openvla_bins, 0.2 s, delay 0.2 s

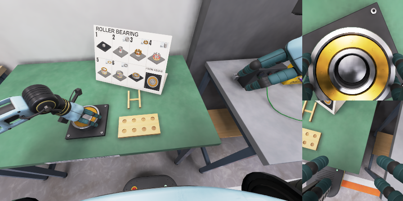R 257 -58 290, -15 22 96, 93 -29 22, 64, tips 19 -40 124, 19 40 123, -19 40 124, -19 -40 124. L -301 76 557, 9 36 93, 95 26 -19, 111, tips 19 63 130, 19 -65 130, -19 -65 130, -19 63 131. Base. Camera 538, 0 -60 -80

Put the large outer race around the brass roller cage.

128 128 128 128 128 128 147 128 128 128 128 128 128 128 128 128 128 128 128 128 129 129 128 128 128 247 130 162 126 126 78 130 126 78 130 126 170 128 128 128 128
